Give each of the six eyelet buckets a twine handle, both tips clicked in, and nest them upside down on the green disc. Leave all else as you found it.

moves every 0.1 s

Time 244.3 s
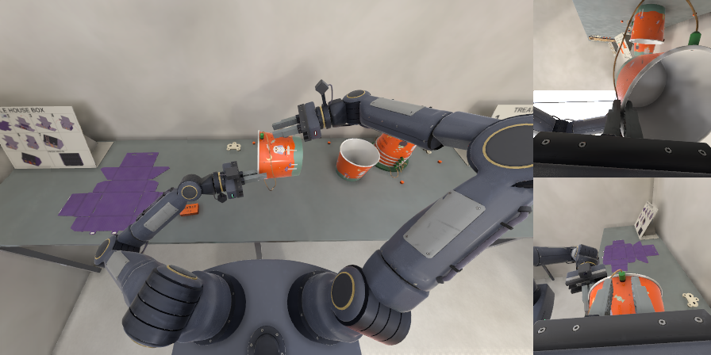C554 R506596361406534500500500600026e590548293 L501623341597504525475499597004e386654287 E500554

B500483500
B500472501
L504499499 B500462501
B499453501
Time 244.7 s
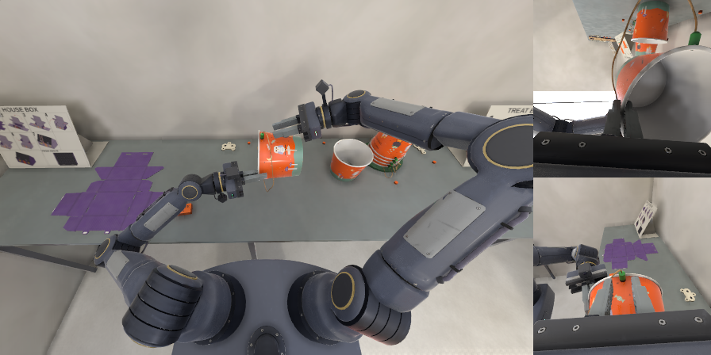C554 R507596361406534500500500600026e590548293 L501623341597504525475499597004e386654287 E500554

B499444501
B500438501
B500434501
B500429501
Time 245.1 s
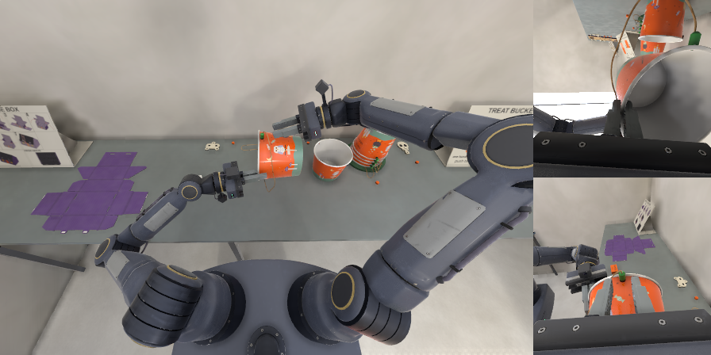C554 R506595361406534500500500600026e593548293 L501623341597504525475499597004e389654287 E500554

B499427501
B499429501
B499428501
B500431501
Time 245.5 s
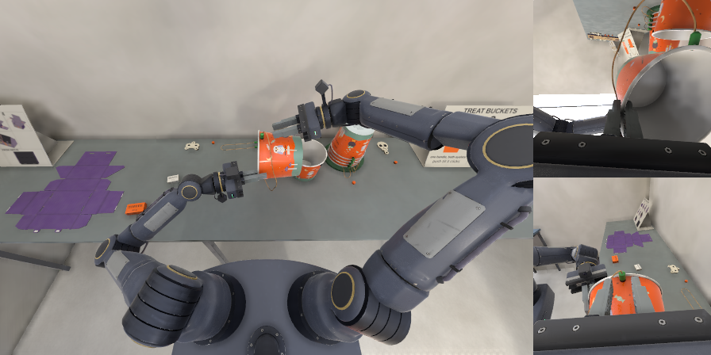C554 R506595361406534500500500600026e590548293 L501623341597504525475499597004e385654287 E500554

B500436501
B500443501
B499449500
B499457500
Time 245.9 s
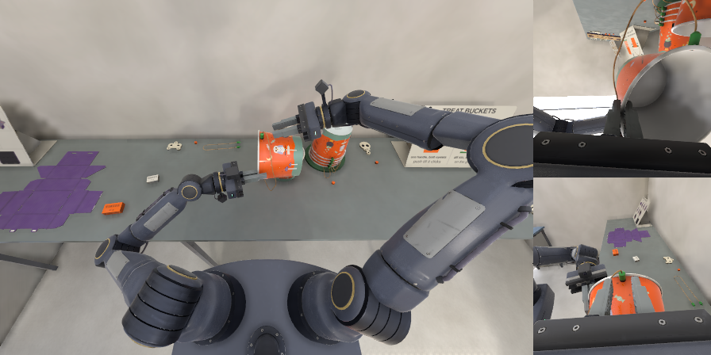C554 R506596361406534500500500600026e589548293 L501623341597504525475499597004e385654287 E500554

B500466500
B500478501
B500488501
hold
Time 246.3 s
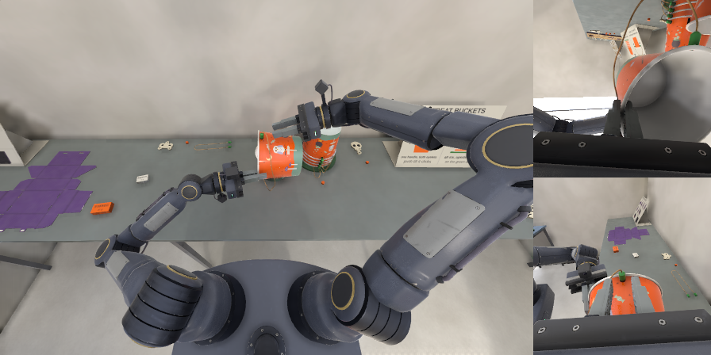C554 R506596361406534500500500600026e589548293 L500623341597504525475499597004e385654287 E500554

hold
hold
hold
hold
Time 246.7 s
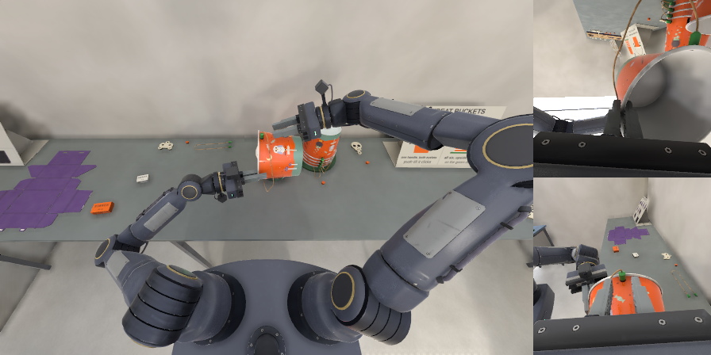C554 R506596361406534500500500600026e590548293 L501623341597504525475499597004e386654287 E500554

hold
hold
hold
hold
